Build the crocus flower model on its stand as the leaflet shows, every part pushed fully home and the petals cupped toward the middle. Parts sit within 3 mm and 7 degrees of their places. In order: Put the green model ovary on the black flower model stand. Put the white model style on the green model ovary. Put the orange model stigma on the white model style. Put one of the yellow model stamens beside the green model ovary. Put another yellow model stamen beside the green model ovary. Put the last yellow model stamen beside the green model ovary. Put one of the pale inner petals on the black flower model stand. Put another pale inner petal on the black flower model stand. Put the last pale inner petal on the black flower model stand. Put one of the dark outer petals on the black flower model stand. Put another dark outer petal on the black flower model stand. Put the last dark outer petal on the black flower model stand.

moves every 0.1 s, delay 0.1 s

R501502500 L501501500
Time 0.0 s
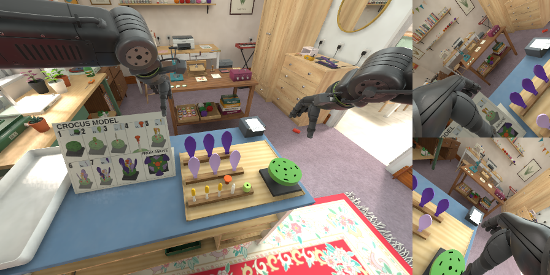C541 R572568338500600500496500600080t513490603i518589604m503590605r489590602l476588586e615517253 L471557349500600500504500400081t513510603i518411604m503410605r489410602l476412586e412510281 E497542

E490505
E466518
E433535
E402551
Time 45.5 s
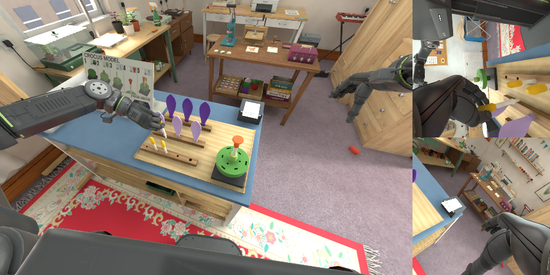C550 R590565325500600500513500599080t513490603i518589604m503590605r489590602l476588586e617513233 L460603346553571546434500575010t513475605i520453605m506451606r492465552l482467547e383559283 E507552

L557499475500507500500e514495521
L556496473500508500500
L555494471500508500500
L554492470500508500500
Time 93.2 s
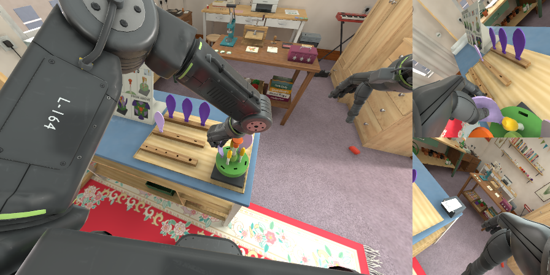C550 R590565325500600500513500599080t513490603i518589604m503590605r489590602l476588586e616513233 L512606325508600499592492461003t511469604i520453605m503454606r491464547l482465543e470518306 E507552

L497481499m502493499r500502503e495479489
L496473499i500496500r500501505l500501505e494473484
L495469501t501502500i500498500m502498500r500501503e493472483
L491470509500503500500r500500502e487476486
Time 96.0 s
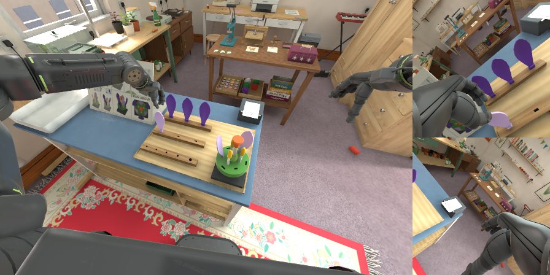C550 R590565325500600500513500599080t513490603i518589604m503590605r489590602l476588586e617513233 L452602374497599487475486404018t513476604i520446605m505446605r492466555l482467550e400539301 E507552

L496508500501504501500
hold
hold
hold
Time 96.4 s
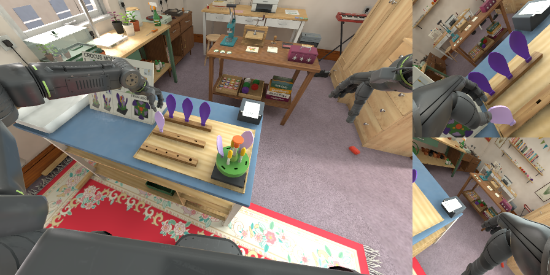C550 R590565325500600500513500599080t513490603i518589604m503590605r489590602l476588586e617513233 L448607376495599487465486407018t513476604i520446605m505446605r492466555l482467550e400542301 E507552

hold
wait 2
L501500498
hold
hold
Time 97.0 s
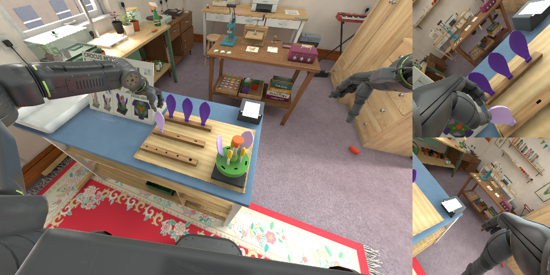C550 R590565325500600500513500599080t513490603i518589604m503590605r489590602l476588586e617513233 L448607376495599488465487407018t513476604i520446605m505446605r492466555l482467550e400542301 E507552

L500501499
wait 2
L500509498500500499500e501499501
L499519497499500499500e502501502
L499526496
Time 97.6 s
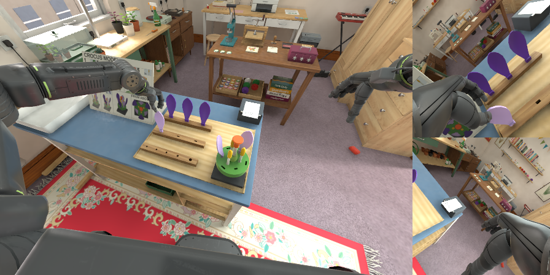C550 R590565325500600500513500599080t513490603i518589604m503590605r489590602l476588586e617513233 L448608376495599487465487407018t513476604i520446605m505446605r492466555l482467550e400542301 E507552

L499529496
L499528496
L499525496t500498500i500502500m500502500e498513500
L499517496t500496500i500504500m500505500e497511499
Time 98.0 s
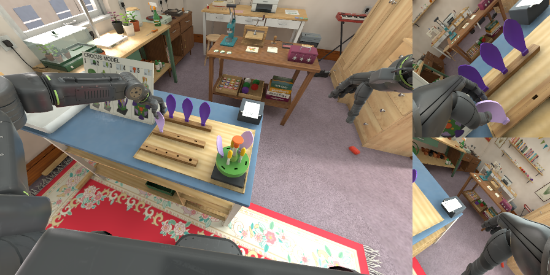C550 R590565325500600500513500599080t513490603i518589604m503590605r489590602l476588586e617513233 L448617374496599486465486408018t513476604i520446605m505446605r492466555l482467550e400545302 E507552

L499510497i500504500
Lt500497500i500505500m500505500
L500502499t500497500i500505500m500505500
Lt500497500i500505500m500505500
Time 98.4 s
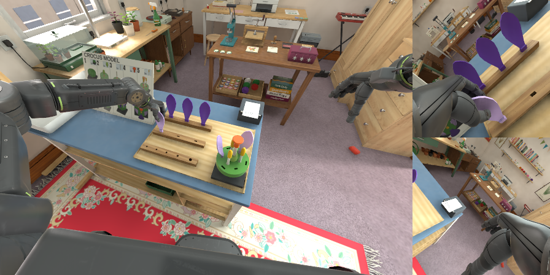C550 R590565325500600500513500599080t513490603i518589604m503590605r489590602l476588586e617513233 L448622374496599486465486408009t513472604i520451605m505451605r492466555l482467550e400549302 E507552

Lt500497500i500505500m500505500
Lt500497500i500505500m500505500
L500499499t500497500m500503500
L500490499t500497499i499502499m500501499
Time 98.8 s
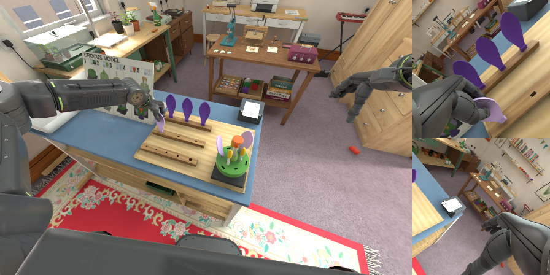C550 R590565325500600500513500599080t513490603i518589604m503590605r489590602l476588586e617513233 L448622374496599486465486408001t513470604i520456606m506457606r492466555l482467550e400549302 E507552

L500480499t501490496i499504498m499504497r500500498l501500498
L499473499t502483493i498507496m499507495
L499474499r500500497
L500482499i498508497m499508496l501500498
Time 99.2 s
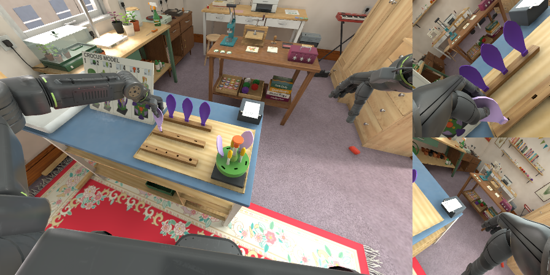C550 R590565325500600500513500599080t513490603i518589604m503590605r489590602l476588586e617513233 L448615374496599487465486407000t513468604i520457605m505457605r492466554l482467549e399547301 E507552

Li498508497r500500498
L500498499r500500498l501500498
Lr500500498l500500498
hold
L500500499500501500500r500500498l500500498
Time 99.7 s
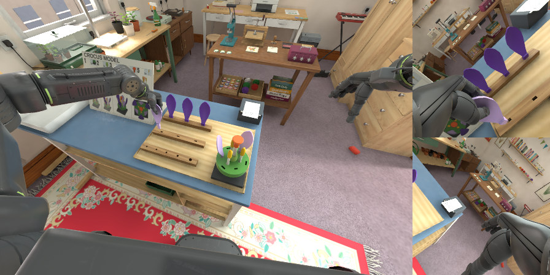C550 R590565325500600500513500599080t513490603i518589604m503590605r489590602l476588586e617513233 L448611374496599486465486408000t513468604i520457605m504458605r492466551l483467546e398545300 E507552

L502497497500505500500
L504495494500510500500
L507492491501516500500t501484494r500499498l500499499
L509490489501520499500
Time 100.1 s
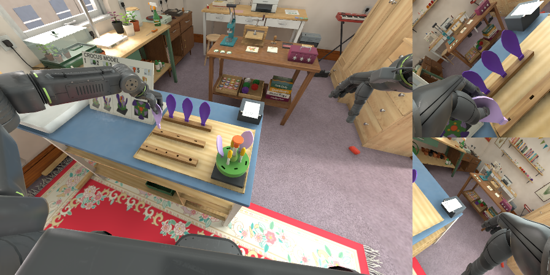C550 R590565325500600500513500599080t513490603i518589604m503590605r489590602l476588586e617513233 L449610373495599487457486411000t513468604i520457605m504458605r492466549l482467544e398545300 E507552

L511488487500522499500e497494496
L512489485500523499500
L514489483500523499500
L515490482500523500500
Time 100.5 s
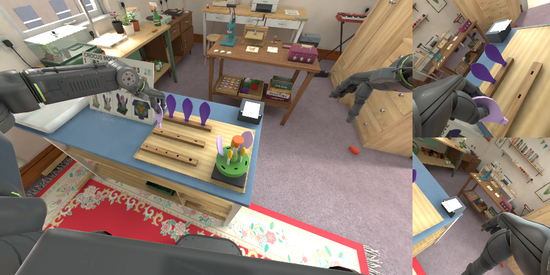C550 R590565325500600500513500599080t513490603i518589604m503590605r489590602l476588586e617513233 L453606368492599489435487425000t513468604i520457605m504457605r492466548l482466544e396545299 E507552

L516491480500523500500
L517492478500523499500
L519493476500523499500
L522494474499524499500
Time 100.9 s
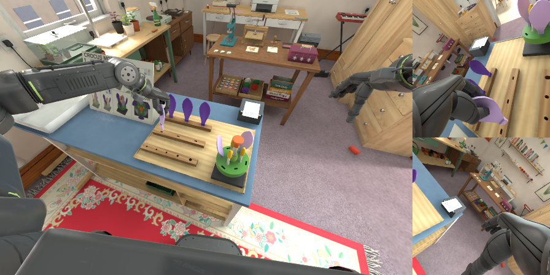C550 R590565325500600500513500599080t513490603i518589604m503590605r489590602l476588586e617513233 L458602361490599493416488447000t513468604i520457605m504457605r492466548l482466544e395545298 E507552

L524495472499524499500i497509496r499499499l500499499
L526497469499523499500e505495504
L528498466500523499500
L529498464500523499500
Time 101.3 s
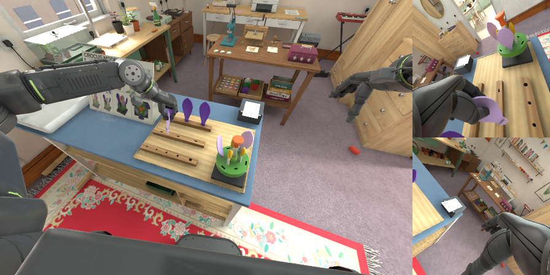C550 R590565325500600500513500599080t513490603i518589604m503590605r489590602l476588586e617513233 L467600352489599495404488473000t512468604i519457605m504458605r491465547l482465543e396546298 E507552

L531499462499523500500
L532499460499523500500
L534500457499523500500
L536500455499523499500e516494512
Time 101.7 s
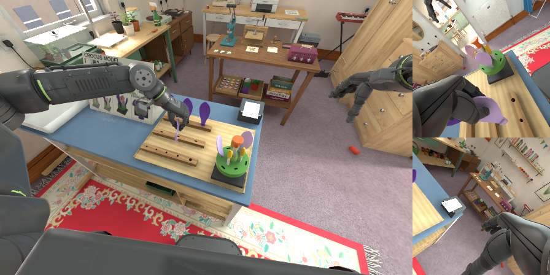C550 R590565325500600500513500599080t513490603i518589604m503590605r489590602l476588586e617513233 L478600338488599499401488501000t512468604i519457605m504458605r491465547l482465543e398545301 E507552

L537501453499523499500e520493514
L537500454499523499500e522492515
L535499458499523499500
L533497464499523499500
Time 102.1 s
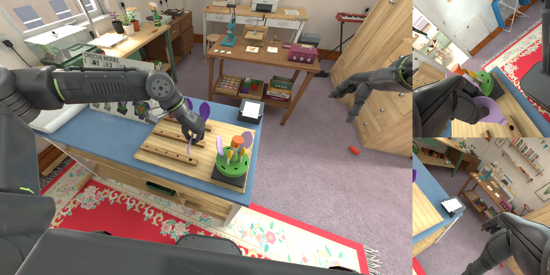C550 R590565325500600500513500599080t513490603i518589604m503590605r489590602l476588586e617513233 L491599322489599501405489530000t512468604i519457605m504458605r491465547l482465543e404544305 E507552

L531496470499523499500
L528495474499524500500
L527494478499523499500
L525494480499523499500e533495513
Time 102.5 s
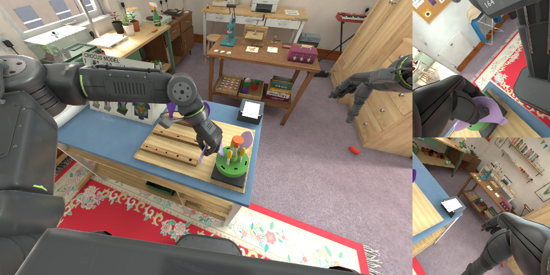C550 R590565325500600500513500599080t513490603i518589604m503590605r489590602l476588586e617513233 L501598312490599504418489556000t512468604i519457605m504458605r491465547l482465543e415544311 E507552

L525494482499523499500
L524494483500523500500
L524495486500523500500
L523497488499523499500e538498508
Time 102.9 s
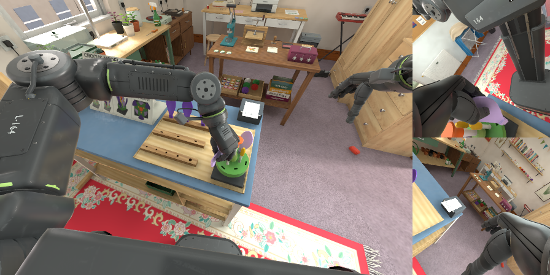C550 R590565325500600500513500599080t513490603i518589604m503590605r489590602l476588586e616513233 L511595306491599506437490577000t512468604i519457605m504458605r491465547l482465543e427544316 E507552

L523500491499523499500e538490505
L523503493500523499500e542485503
L523506497500523500500e543485501
L523509500500523500500e543488499
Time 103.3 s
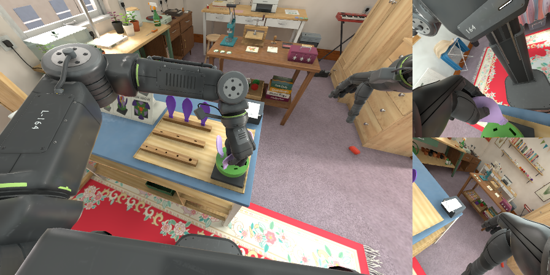C550 R590565325500600500513500599080t513490603i518589604m503590605r489590602l476588586e616513233 L518595303493600507458491590000t512468604i519457605m504458605r491465547l482465543e441542318 E507552

L521512504500521500500e542490497
L518514506500519500500e537493496
L511511505500513499500e525496497
L505506502
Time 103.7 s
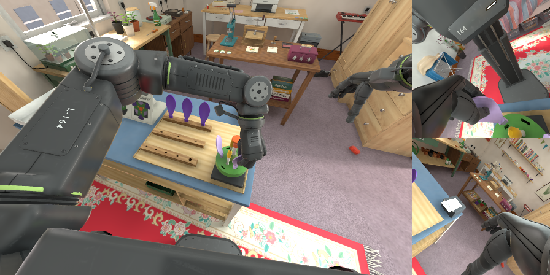C550 R590565325500600500513500599080t513490603i518589604m503590605r489590602l476588586e616513233 L527599304495600508486492599000t512468604i519457605m504458605r491465547l482465543e456540317 E507552

L500502500
hold
hold
Lt500485494r500499500
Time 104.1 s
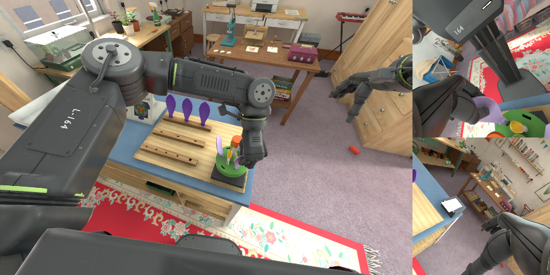C550 R590565325500600500513500599080t513490603i518589604m503590605r489590602l476588586e616513233 L528600305496600508489492599000t512468604i519457605m504458605r491465547l482465543e459540317 E507552

hold
hold
L498501500
hold
hold
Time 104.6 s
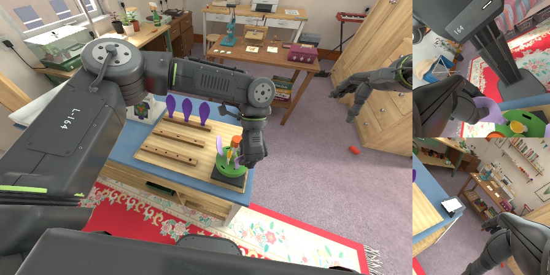C550 R590565325500600500513500599080t513490603i518589604m503590605r489590602l476588586e616513233 L528600305496600508489492599000t512468604i519457605m504457605r491464547l482465543e458540317 E507552

hold
L498502500
L498503501
L498504501
L498504500
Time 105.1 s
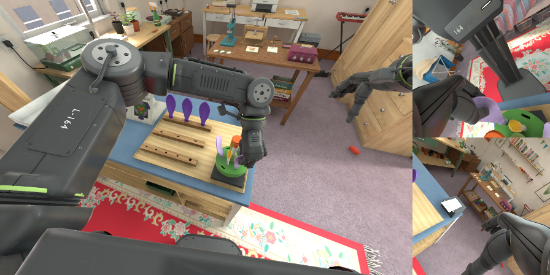C550 R590565325500600500513500599080t513490603i518589604m503590605r489590602l476588586e616513233 L527600305496600508489492599000t512468604i519457605m504457605r491464547l482465543e458541317 E507552

L499504499
L499504498
L499504499
L499505499
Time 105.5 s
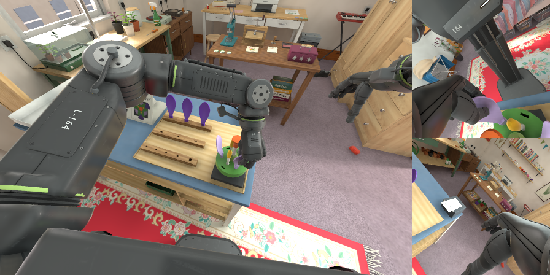C550 R590565325500600500513500599080t513490603i518589604m503590605r489590602l476588586e616513233 L527601305496600508489492599000t512468604i519457605m504457605r491464547l482465543e458541317 E507552

hold
hold
hold
hold
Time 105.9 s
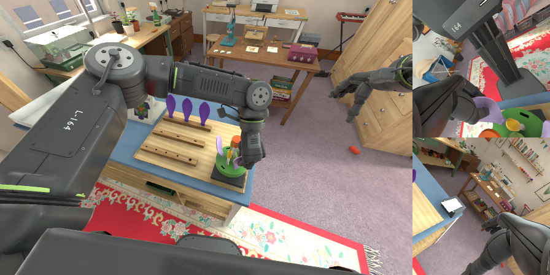C550 R590565325500600500513500599080t513490603i518589604m503590605r489590602l476588586e616513233 L527602305496600508489492599000t512468604i519457605m504457605r491464547l482465543e458542317 E507552

L498504499500499500500
L498508499
L499511499500498500500
L499511500500498500500
hold
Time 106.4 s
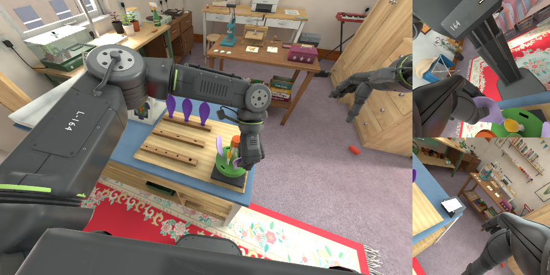C550 R590565325500600500513500599080t513490603i518589604m503590605r489590602l476588586e616513233 L527604305496600508488492599000t512468604i519457605m504457605r491464547l482465543e458543318 E507552

L499504499
hold
hold
hold
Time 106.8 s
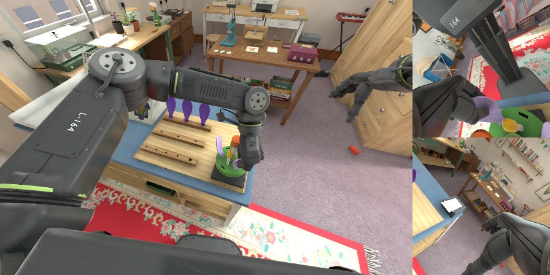C550 R590565325500600500513500599080t513490603i518589604m503590605r489590602l476588586e616513233 L527606306496600508487492599000t512468604i519457605m504457605r491464547l482465543e458544318 E507552

Lt500492497i499505498m500504498
L498501499t500501500i500501500m500501500
Li500499500m500499500
Lt500501500i500498500m500498500
L499501500t500501500i500497500m500497500
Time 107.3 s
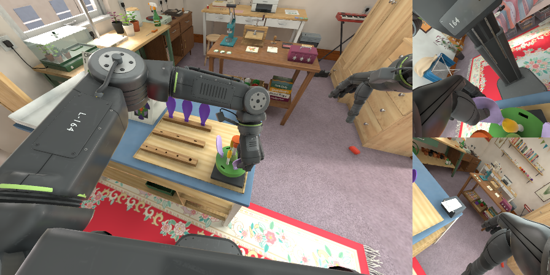C550 R590565325500600500513500599080t513490603i518589604m503590605r489590602l476588586e616513233 L527606305496600508487492599001t512470604i519456605m504457605r491464547l482465543e458544318 E507552

L499499499t500502500i500497500m500497500
L500490498t500506500i500492500m500492500r500501503l500500502
L500480497t501505500m501492500l500501503e499482497
L500472497t501503500r500502506l500502505e499477496
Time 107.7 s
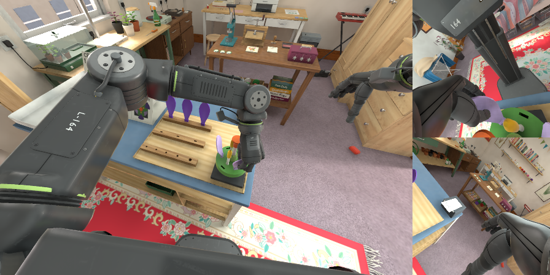C550 R590565325500600500513500599080t513490603i518589604m503590605r489590602l476588586e616513233 L527604305496600507487492599010t512473604i519450605m504451605r491465548l482465544e458544318 E507552

L500468497500499500500
L498467500500494500500r500500503l500500503
L495469504500488500500t500501500i500498500m500499500r500500502l501500501
L491473510500483500500r500500502l501500501
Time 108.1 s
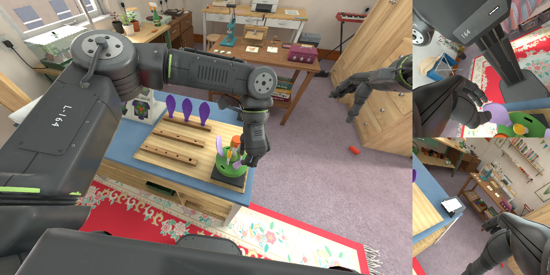C550 R590565325500600500513500599080t513490603i518589604m503590605r489590602l476588586e616513233 L527592305495600508483492598016t513475604i519447605m505446605r491466553l481467548e457537317 E507552

L487478516500479500500l501500501e476481496
L484484521500478499500l500500501
L482490526500477499500r500500501l500500501
L480497530500477500500
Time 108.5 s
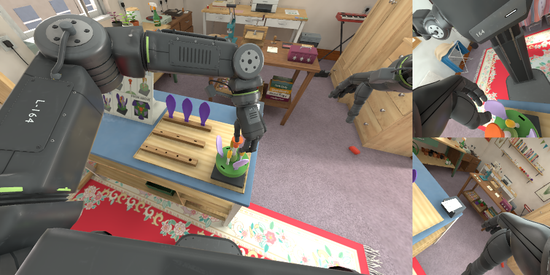C550 R590565325500600500513500599080t513490603i518589604m503590605r489590602l476588586e616513233 L523585311494600506459492591018t513476604i519445605m505446605r491466555l482467549e449532316 E507552

L479501532500476500500
L478504533501477500500e475496496
L478505533501477500500e477495495
L479505532501477500500e479495495
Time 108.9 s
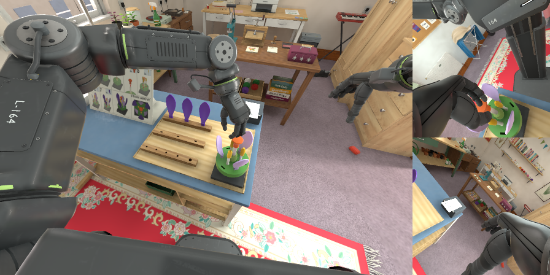C550 R590565325500600500513500599080t513490603i518589604m503590605r489590602l476588586e616513233 L516585323493600504435492575018t513476604i519445605m505446605r491466556l482467550e439532315 E507552

L480506530501477500500e481496495
L482506528501477500500e483496495
L483505527501477499500e483495494
L483505526501477499500
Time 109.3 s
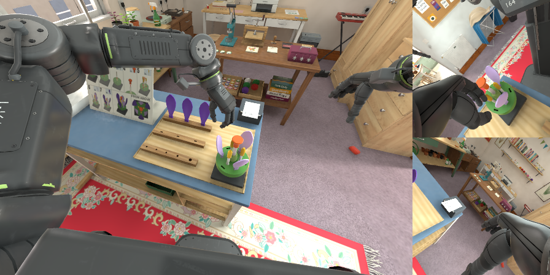C550 R590565325500600500513500599080t513490603i518589604m503590605r489590602l476588586e617513233 L510586334492600503416492553018t513476604i519445605m505446605r491466556l482467550e432532314 E507552

L484504525501476500500
L484504524501476500500
L485504523501477500500
L486505522501477500500
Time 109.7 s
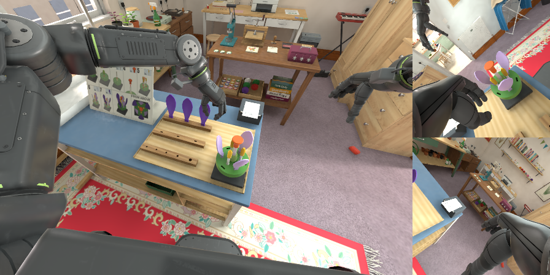C550 R590565325500600500513500599080t513490603i518589604m503590605r489590602l476588586e617513233 L505588344492600501404492527018t513476604i519445605m505446605r491466556l482467550e426531312 E507552

L486505522501477500500e494492495
L486505523501477499500e495490495
L485504524501477499500
L485504525501477500500
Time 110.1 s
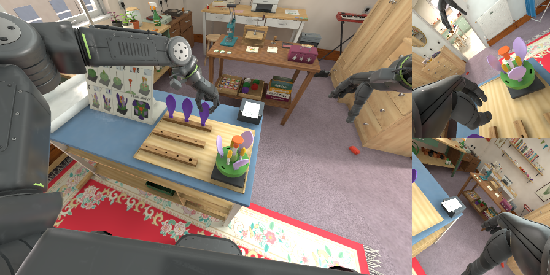C550 R590565325500600500513500599080t513490603i518589604m503590605r489590602l476588586e617513233 L500589352492600499400492498018t513476604i519445605m505446605r491466556l482467550e423530311 E507552

L485505526501477500500e497499498
L484505528501476500500e498500499
L483505529501476500500
L482505531501477500500
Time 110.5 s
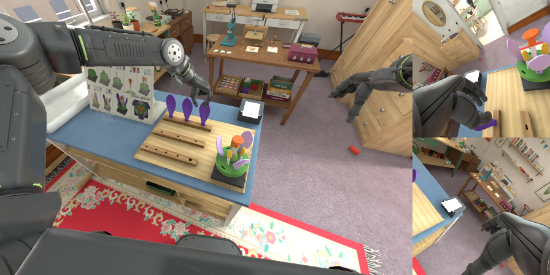C550 R590565325500600500513500599080t513490603i518589604m503590605r489590602l476588586e617513233 L495591362493600497405492470018t513476604i519445605m505446605r491466556l482467550e422529310 E507552

L482505533501477500500e503502502
L481507536501477500500
L480508538501477500500
L480510538501477501500e511508506
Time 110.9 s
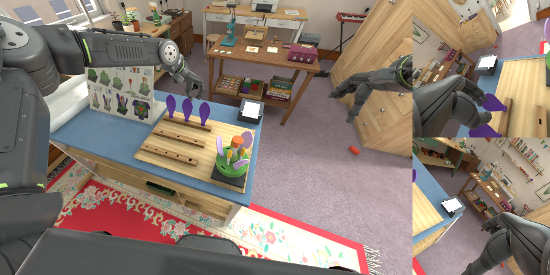C550 R590565325500600500513500599080t513490603i518589604m503590605r489590602l476588586e617513233 L489593374494600495417492444018t513476604i519445605m505446605r491466556l482467550e423531311 E507552

L481510536501477501500e512510507
L483513533501476501500e512512507
L485515530501476500500e513512507
L487518526501477500500e513514507
